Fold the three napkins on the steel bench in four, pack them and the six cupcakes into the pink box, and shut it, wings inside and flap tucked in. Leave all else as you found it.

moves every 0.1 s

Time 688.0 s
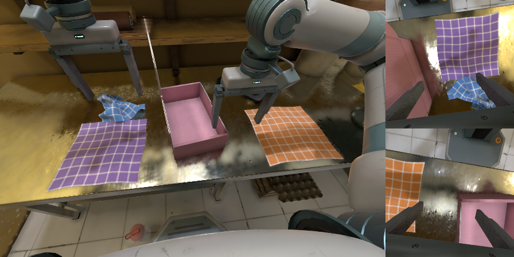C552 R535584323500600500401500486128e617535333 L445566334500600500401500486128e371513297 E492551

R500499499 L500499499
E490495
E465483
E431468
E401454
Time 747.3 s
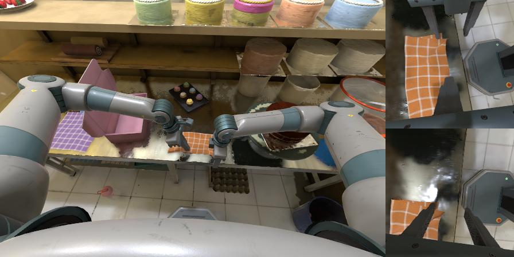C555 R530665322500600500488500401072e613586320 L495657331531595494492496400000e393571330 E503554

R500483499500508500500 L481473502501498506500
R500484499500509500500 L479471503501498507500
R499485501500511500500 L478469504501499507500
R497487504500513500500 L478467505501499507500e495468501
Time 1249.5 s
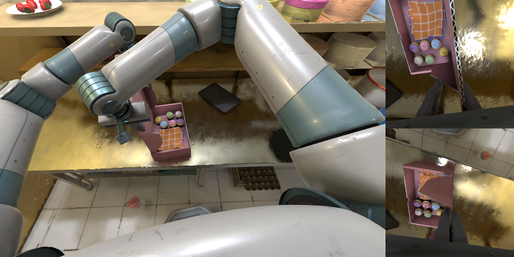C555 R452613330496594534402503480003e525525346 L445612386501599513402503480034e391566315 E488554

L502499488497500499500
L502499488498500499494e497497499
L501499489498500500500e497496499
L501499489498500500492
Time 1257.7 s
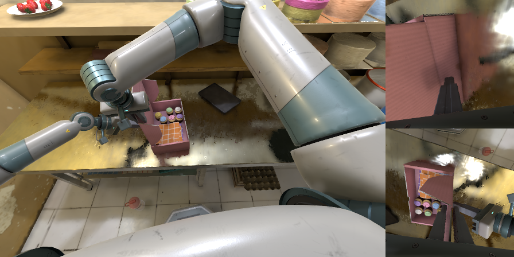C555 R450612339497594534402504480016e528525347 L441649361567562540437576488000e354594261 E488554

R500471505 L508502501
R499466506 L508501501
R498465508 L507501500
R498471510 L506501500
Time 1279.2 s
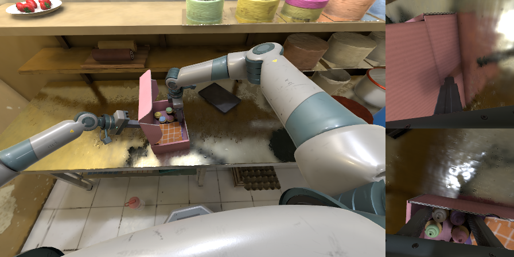C555 R480659389497599512519513403083e557560354 L444650362567562540437576488000e355594263 E488554

hold
hold
hold
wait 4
R501497499
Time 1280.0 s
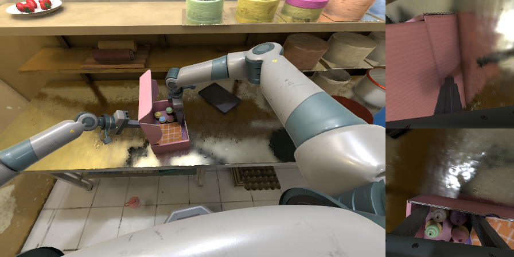C555 R480659389498599512519513403095e557560354 L444650362567562540437576488000e355594263 E488554

R501494498
R501488498
R502481497e501488501
R502475496e502482501
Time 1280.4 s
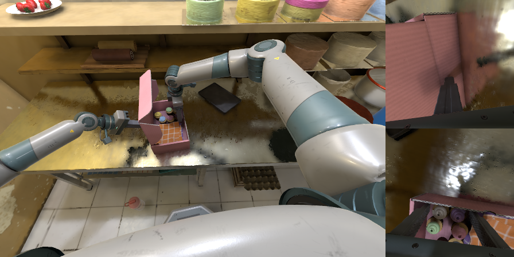C555 R480655388497599512519513403095e558559355 L444650362567562540437576488000e355595263 E488554

R502471495
R502470495
R502470496
R502473497
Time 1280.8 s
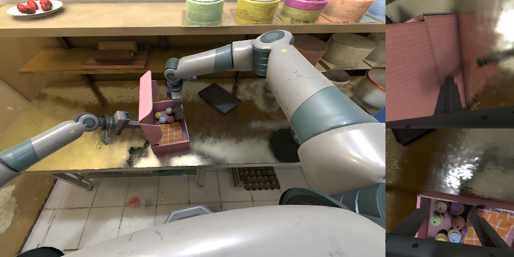C555 R481647387497599513519513403095e560553355 L444651362567562540437576488000e355595263 E488554

R501478497
R501485497
hold
hold
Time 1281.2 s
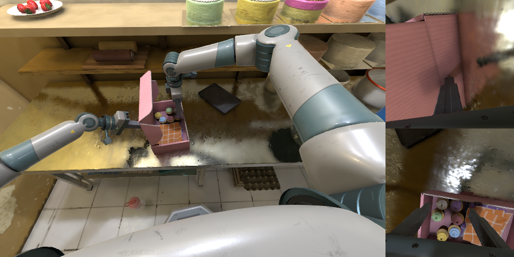C555 R481642386497599512519513403095e561549355 L444651362567562540437576488000e355595263 E488554

hold
hold
R501495497499502501497
R502490496498505501495
R502484494497508502500
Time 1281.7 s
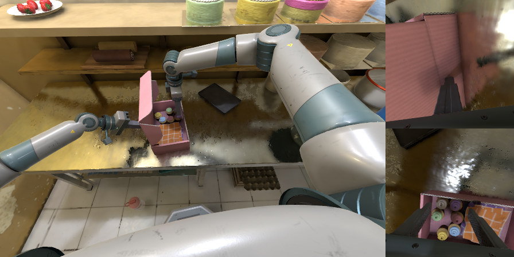C555 R481640386497599511516511402090e561549355 L444651362567562540437576488000e355595263 E488554

R503481493496509503500
R503478491495511503500
R504477491495512503496
R503475490495512504500e508488499
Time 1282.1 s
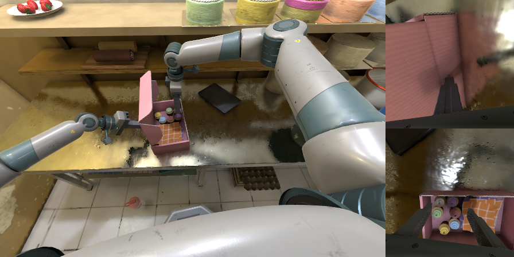C555 R482633383495600506503506400086e564546355 L444651362567562540437576488000e355595263 E488554

R502475490495512504500
R502476490495512504500
R502477490495512503496
R502478489495511503500
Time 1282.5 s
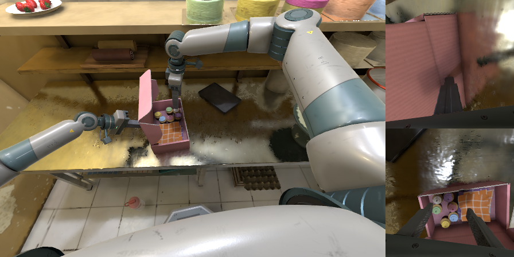C555 R482624380491600502489501401082e568540354 L444649362567562540437576488000e355594263 E488554

R502479488495510503500
R502478489496509503500
R502479488496509503496
R502479487496509503500 L502499499
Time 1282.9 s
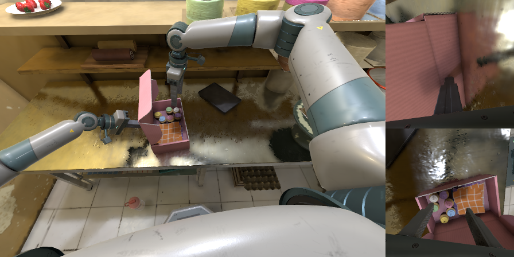C555 R482617377488599498478495403078e571538354 L444649362567562540437576488000e354594263 E488554

R502479486496509503497
R502479487496509502500
R502479487496509502500
R501479487496509503500e507490498
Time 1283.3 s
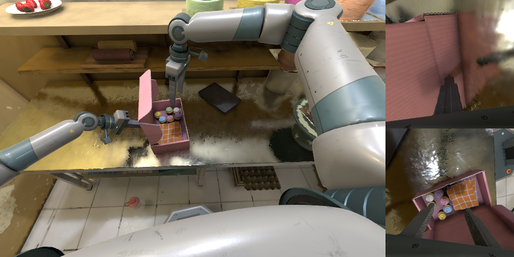C555 R482610372485599495468490406075e574535353 L444649362567562540437576488000e355594263 E488554

R502480487496509503496
R502481488496510503500
R502482490495510503500
R501482491495510503500 L502499500
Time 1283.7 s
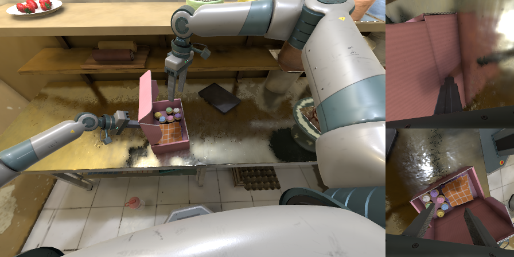C555 R483605369481598492458484411071e578532352 L444650362567562540437576488000e355595263 E488554

R501482492495510503496
R501483494495511503500
R500484495495513504500
R496484497494514504500
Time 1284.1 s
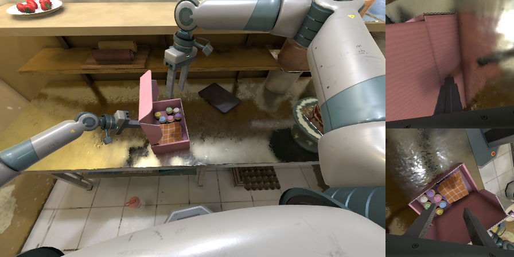C555 R483599367476596490447478418067e581531352 L444650362567562540437576488000e355595263 E488554

R491483497493516505496
R485483497492518505500e497497500
R481483496492520506500e496496500
R477484496492521506500e492496501
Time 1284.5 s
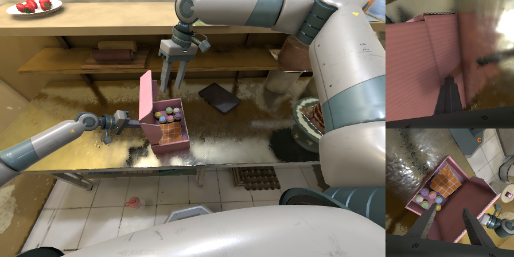C555 R477594366468594487432467434063e581529351 L444650362567562540437576488000e355595263 E488554

R474483496492521506495e492497501
R471484496491521506500e488498502
R470485496491521507500e488498502
R469486497491520507500
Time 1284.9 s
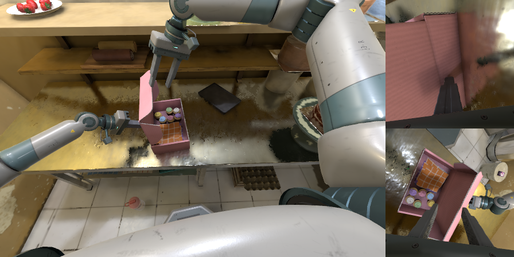C555 R467589365458590487421457456058e578528351 L444650362567562540437576488000e355595263 E488554

R470487497492519506496
R471488497493517505500 L502499499
R473490496494515505500
R476492497496512504500
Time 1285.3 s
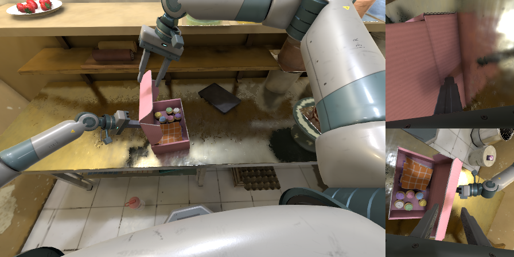C555 R457585364451586488417449477054e574527352 L444650362567562540437576488000e355595263 E488554

R479493497497509503500
R484495497498506502500
R488498497
R491500497
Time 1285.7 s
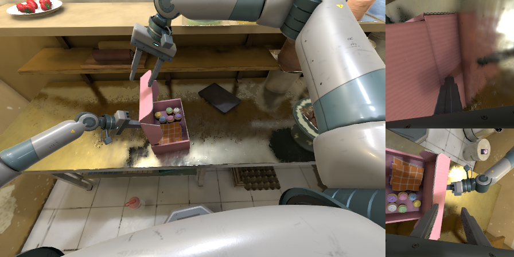C555 R451584364448585490417447483054e570526352 L445650362567562540437576488000e355595263 E488554

R492502497
R493503498
R494504498e491501501
R495504498
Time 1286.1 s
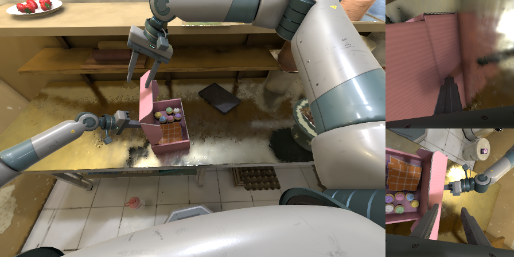C555 R448586363448585490417447484054e567527352 L445650362567562540437576488000e355595263 E488554

R495504497
R496503497
R498502498
R500501499
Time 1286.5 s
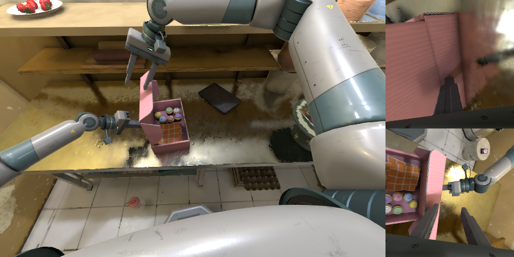C555 R447587363448585490417447484054e566526352 L445650362567562540437576488000e355595263 E488554

R501500499
L502499500
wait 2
R502501499
R503503500
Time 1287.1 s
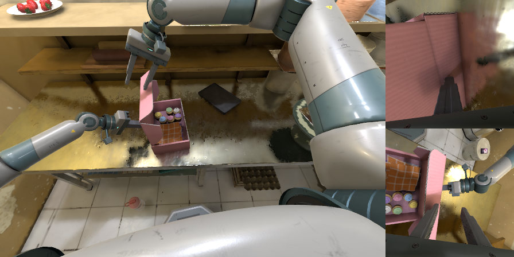C555 R447588363448585490417447483054e566527353 L445650362567562540437576488000e355595263 E488554

R505505500
R507506500
R511506501
R514506501500500501500
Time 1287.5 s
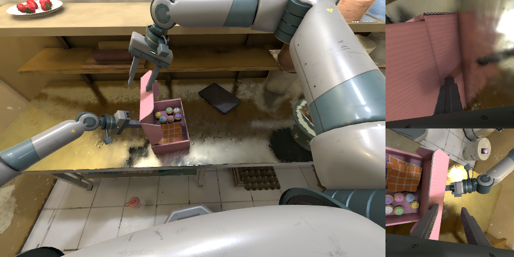C555 R449590363448585490417447483054e567528353 L445650362567562540437576488000e355595263 E488554

R519506503500500502500
R523507503499500503500
R526507504499500504500
R526508504499500504500
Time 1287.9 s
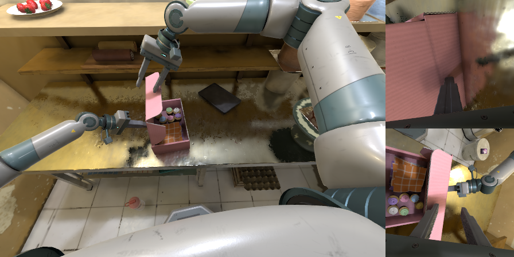C555 R456592365445583489419444484054e575532353 L445650362567562540437576488000e355595263 E488554

R524509503e524514498
R522510503500500503500e523512497
R521511503500500503500e521512497
R521512503499500503500e520514497
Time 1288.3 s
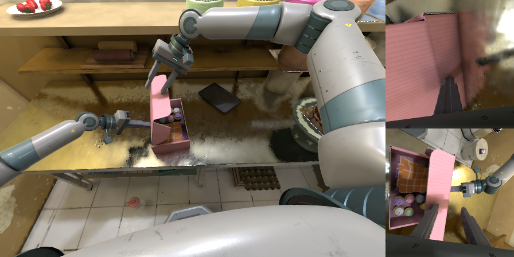C555 R463596366442581489421441484054e584535352 L445650362567562540437576488000e355595263 E488554

R520512503499500503500
R520513502499500503500
R519514502500500503500 L501499499
R518516502499500504500
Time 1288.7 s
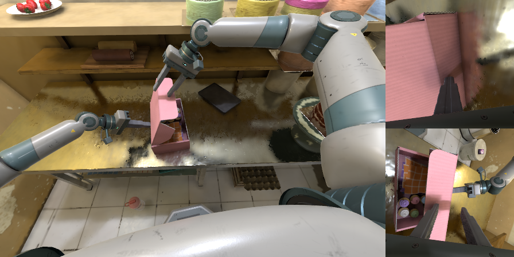C555 R469600367439578488423438485054e591540350 L445650362567562540437576488000e355595263 E488554

R517517502499500504500
R517518502499500504500
R514515501499500504500
R511513501
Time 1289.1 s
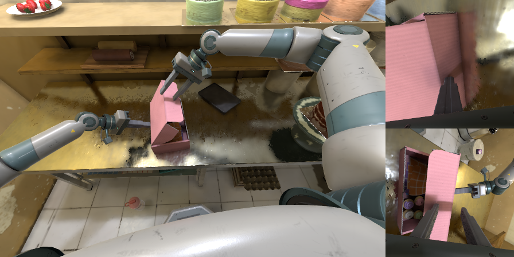C555 R474606368435575487426434485054e597547348 L444650362567562540437576488000e355595263 E488554

R507507500
R504504499500500501500
hold
hold
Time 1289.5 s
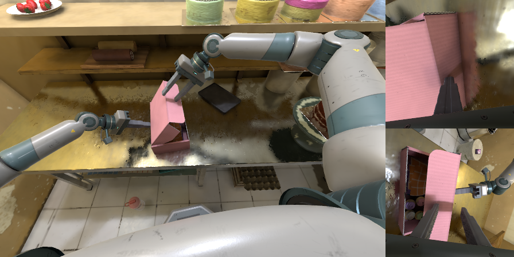C555 R475607369434574487427433485054e600549348 L445650362567562540437576488000e355595263 E488554

hold
R502503499500500501500
R503507499499500502500
R506511500499500503500
R507514500499500504500
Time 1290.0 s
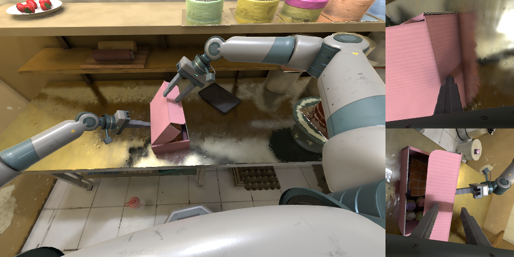C555 R477610369433573487429431486054e601551347 L445650362567562540437576488000e355595263 E488554

R508515500499500504500
R507516500499500505500e507517496
R506515500499500505500e506518496
R504515499499500505500e506516496
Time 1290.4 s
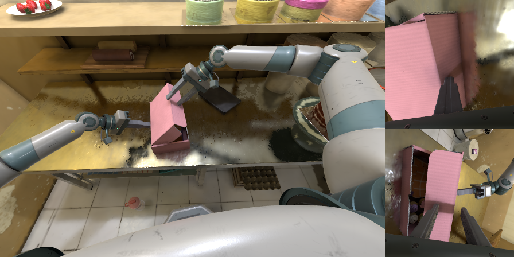C555 R479615369429569486432428486054e604557346 L444650362567562540437576488000e355595263 E488554

R503513499499500504500e505518496
R503513499499500504500e504519496
R502513499499500505500e503520496
R502513499499500505500
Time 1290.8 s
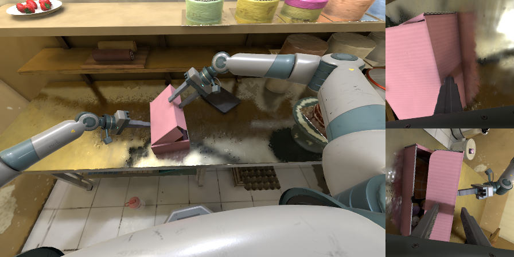C555 R480619369426565485436424487054e606562344 L444650362567562540437576488000e355595263 E488554

R501512499499500505500
R501511499499500504500
hold
hold
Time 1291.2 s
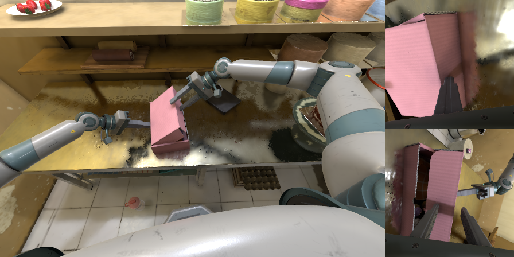C555 R481622370423562485439422488054e608567342 L444650362567562540437576488000e355595263 E488554

hold
R498500498500500501500
hold
hold
R499502499
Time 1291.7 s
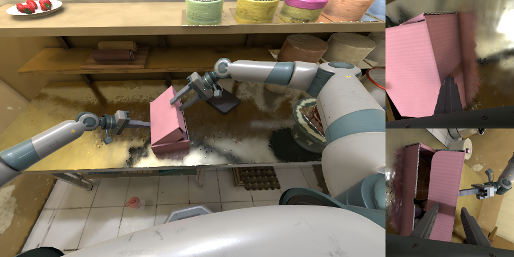C555 R481622370423562485439422488054e608567342 L444650362567562540437576488000e355595263 E488554

R499503499
R500506499
R500506499
R501508499
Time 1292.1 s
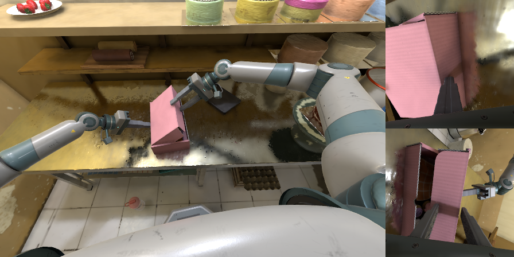C555 R481624370423562485439422488054e608568342 L444650362567562540437576488000e355595263 E488554

R501508499
R501508499
R501508499500500500500
R501508499500500499500
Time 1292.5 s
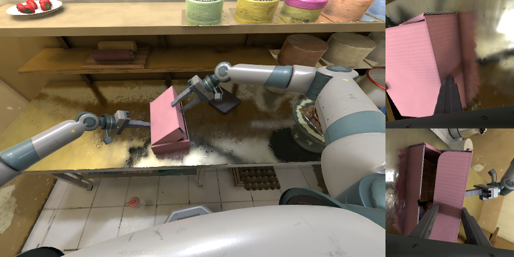C555 R482626370423562485439421488055e608570342 L444650362567562540437576488000e355595263 E488554

R501509499
R500509499501500497500
R500510499501500496500
R499509499501500495500
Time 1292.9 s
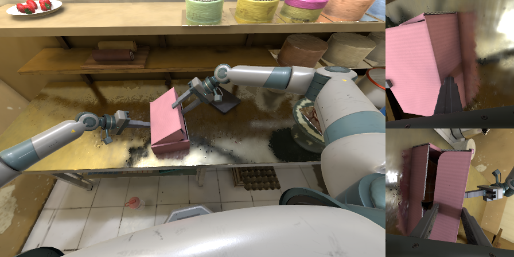C555 R482629370425564485437423487055e608570342 L444650362567562540436576488000e355595263 E488554

R500510499501500494500
R499510499502500492500
R499510499502500490500
R499509499502500490500
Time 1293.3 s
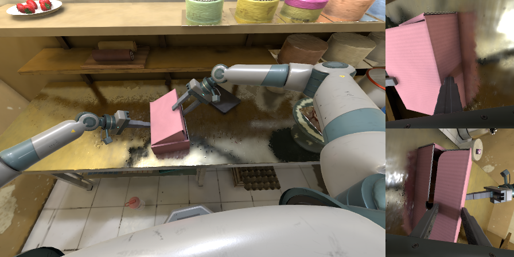C555 R483633370430570486431429486055e605567344 L444650362567562540436576488000e355595263 E488554

R499508499502500490500e484483510
hold
hold
hold
